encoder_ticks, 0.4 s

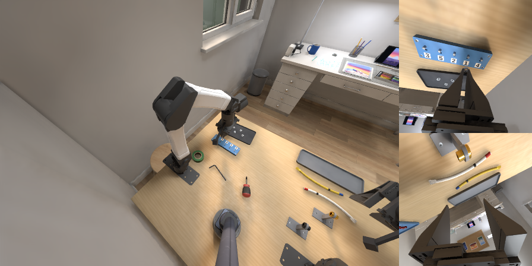R joints -20 -25 129 42 67 -4, 319 -328 123, 61 19 -77, 6 95 29, 75. L joints 15 -3 123 45 94 16, 323 230 51, 27 1 -96, -2 100 0, 9. Camera -101 48 639, 48 39 -78, 63 -78 0
1816,1768,3520,2527,2808,2002,75,2221,2019,3442,2561,3121,2226,9

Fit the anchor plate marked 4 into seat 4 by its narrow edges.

1816,1768,3520,2527,2808,2002,75,2175,1992,3489,2564,3093,2148,0
